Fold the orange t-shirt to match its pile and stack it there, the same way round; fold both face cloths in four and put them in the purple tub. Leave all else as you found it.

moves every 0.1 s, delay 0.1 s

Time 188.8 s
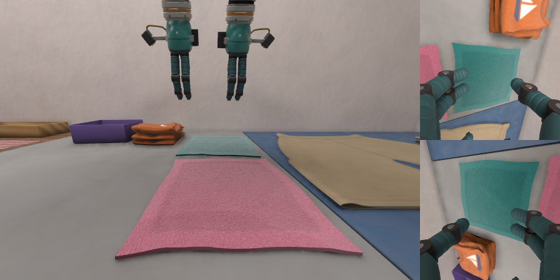C514 R516490357500590543501543410055t500463645i512535646m488535646e582449301 L482490357500590543499457590056t500537646i512464647m488464647e414447302 E500514

B493482500
B495486500
B497490500
B498494500
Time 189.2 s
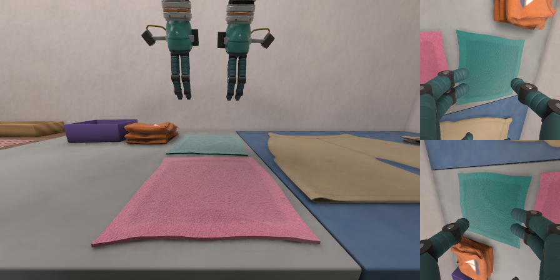C514 R516490357500590543501543410055t500463645i512535646m488535646e582449301 L482490357500590543499457590056t500537646i512464647m488464647e415447301 E500514

hold
hold
hold
hold
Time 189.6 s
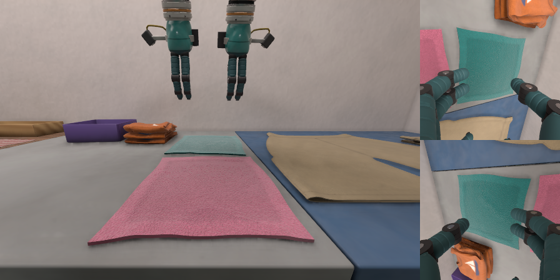C514 R516490357500590543501543410055t500463645i512535646m488535646e583449301 L482490357500590543499457590056t500537646i512464647m488464647e416447301 E500514

hold
E500502
E500515
E500535
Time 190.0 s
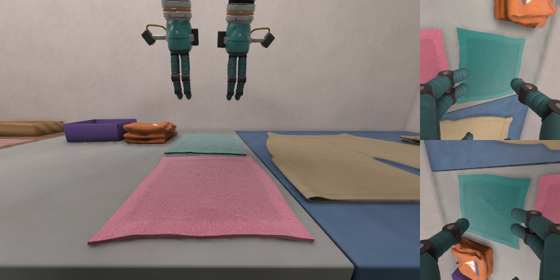C514 R516490357500590543501543410055t500463645i512535646m488535646e583449301 L482490357500590543499457590056t500537646i512464647m488464647e416447301 E500515

E500548
E500541
hold
hold
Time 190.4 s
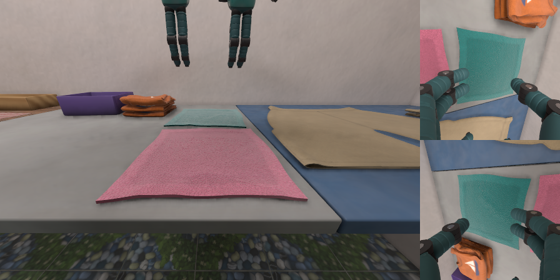C524 R516486358500590543501543410055t500463645i512535646m488535646e583445301 L482486357500590543499457590056t500537646i512464647m488464647e416443301 E500525

hold
hold
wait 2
R501501493499500500500t500501500i500498500m500498500 L499501493499500500500t500498500i500502500m500502500
R501503485498500500500t500510500i500490500m500490500 L497503486498500500500t500490500i500510500m500510500
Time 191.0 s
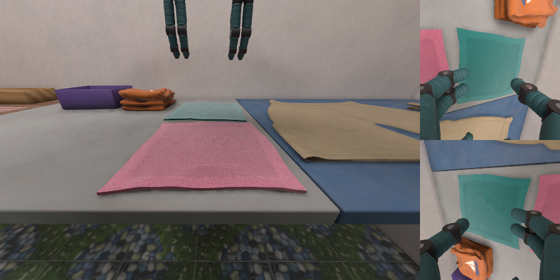C525 R515486358500590543501543410055t500463645i512535646m488535646e583445301 L482486357500590543499457590056t500537646i512464647m488464647e416443301 E500526

R502504480497500500500t500512500i500488500m500488500 L496504481497500500500t500488500i500512500m500512500
R502505477497500500500t500512500i500488500m500488500 L496505477497500500500t500488500i500512500m500512500
R502507474496501500500t500504499i500497499m500497499 L496506475496500500500t500493498i500506499m500506499
R502509472495501500500t500513496i500490497m500490497 L495508472495500500500t500497500i500503500m500503500
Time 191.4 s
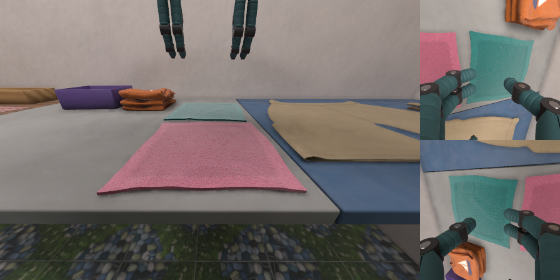C525 R516487349500592540501540408033t500474645i512525647m488525647e586445300 L481488349500592540499460592033t500526646i512475647m488475647e412443300 E500526

R503509470495500500500t500503499i500497499m500497499 L495510470495500500500t500493498i500505499m500505499
R503511467495500500500t500510497i500492498m500491498 L495511468495501500500t500485495i500512497m500512497
R503513466494500500500t500498501i500501501m500501501 L495513467495501500500t500498500i500502500m500502500
R504514465494500500500t500506499i500496500m500496500e510501496 L494514466494500500500t500506502i500497501m500497501
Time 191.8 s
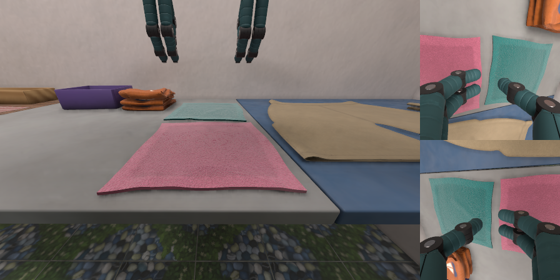C525 R517492336500594534500534406019t500482643i512518645m488518645e590447299 L479492336500594534500466594017t500516643i512482645m488482645e407444298 E500526

R504515465494500500500t500494503i500504502m500504502 L494516466494500500500
R503517465493501500500 L495517466494500500500e492503496
R503518466493501500500m500504501 L495518467493500500500e493502496
R503518467494500500500 L495518468493500500500
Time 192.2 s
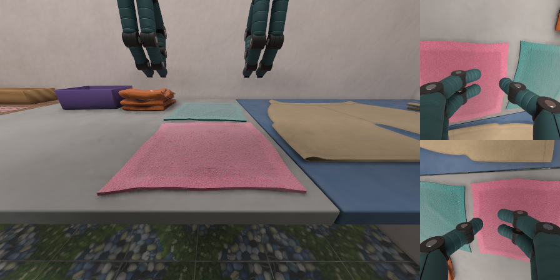C525 R519499320500597525500525403021t500480645i512519646m488519646e594448297 L476499320500597526500474597024t500521645i512480646m488480646e403446296 E500526

R503519469493500500500 L496519469493500500500
R503520471493500500500 L496519471493500500500
R503521473493500500500 L497520473493500500500
R503521474493500500500 L497521475493500500500
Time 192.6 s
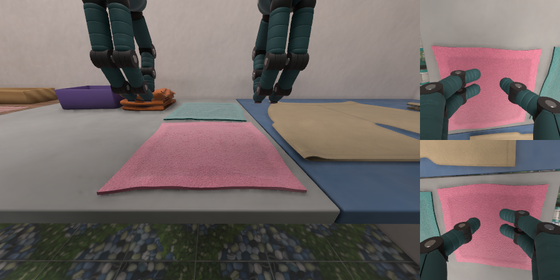C525 R520507306500599516500516401025t500478646i512521646m488521646e596452297 L474507306500599516500484599025t500522645i512480646m488479646e400449296 E500526

R503520477493500500500 L497521477494500500500
R503520479494500500500 L498521480495500500500
R502519482495500500500e502508500 L498519483495501500500
R502517484495500500500 L498517485495500500500
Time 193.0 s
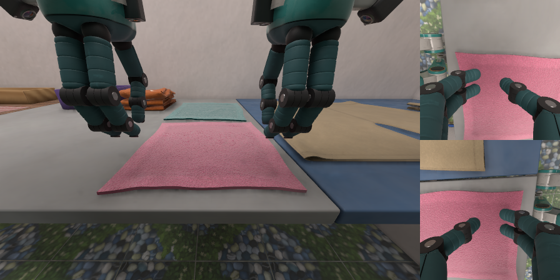C525 R522516295500600507499507400025t500478646i512521646m488521646e597458297 L473516295500600507500493600025t500522645i512480646m488479646e399454296 E500526

R502514487496500500500 L499514487496500500500
R502512490497500500500 L499512490497500500500
R501507495 L499507494498500500500
hold
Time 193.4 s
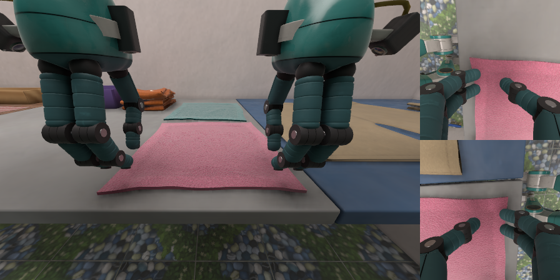C525 R522523289500600501499501400025t500478646i512521646m488521646e597461297 L472523289500600501500499600025t500522645i512480646m488479646e399458296 E500526

hold
hold
R500502500 L500503501
R500505500 L500506501
R500508499 L500508501
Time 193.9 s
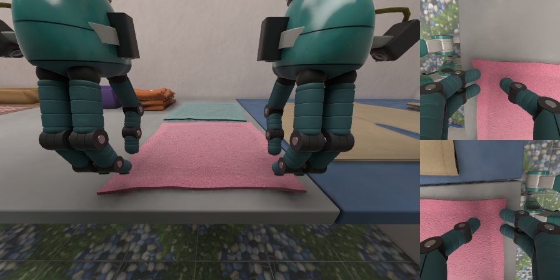C525 R523524289500600500499500400025t500478646i512521646m488521646e597462297 L472524289500600500500500600025t500522645i512480646m488479646e399459296 E500526

R500509499 L500509501
R500508500 L500509500
R500507500499500500500 L500508500e502501501
hold
